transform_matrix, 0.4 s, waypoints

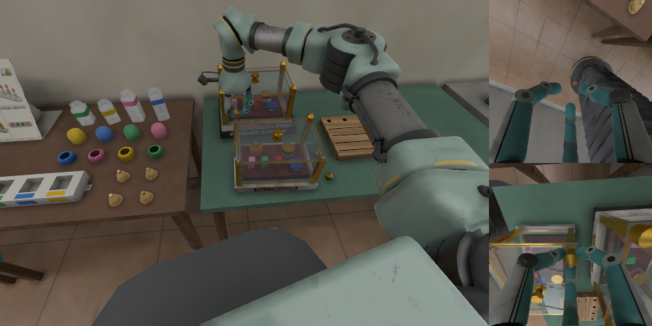R 623 -189 197, 0 0 -100, 67 -74 0, 20, tips 0 -17 146, 16 9 146, -15 9 146. L 299 345 273, 0 0 -100, 67 -74 0, 34, tips 0 25 146, 21 -13 147, -22 -13 147. Base. Camera 94 -25 635, 58 -21 -79, -34 -94 0
right matrix: 0.739 0.674 -0.003 0.623 0.674 -0.739 -0.003 -0.189 -0.004 0.000 -1.000 0.197; gripper: 0.020; thumb: 0.000 -0.017 0.146; index: 0.016 0.009 0.146; middle: -0.015 0.009 0.146
left matrix: 0.740 0.673 0.002 0.299 0.673 -0.740 -0.003 0.345 -0.001 0.003 -1.000 0.273; gripper: 0.034; thumb: 0.000 0.025 0.146; index: 0.021 -0.013 0.147; middle: -0.022 -0.013 0.147
base: 0.000 0.000 0.000

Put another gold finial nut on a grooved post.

right matrix: 0.734 0.679 -0.004 0.623 0.679 -0.734 -0.003 -0.190 -0.005 0.000 -1.000 0.175; gripper: 0.004; thumb: 0.000 -0.010 0.143; index: 0.007 0.004 0.142; middle: -0.005 0.003 0.141
left matrix: 0.740 0.673 0.001 0.299 0.673 -0.740 -0.002 0.345 0.000 0.003 -1.000 0.272
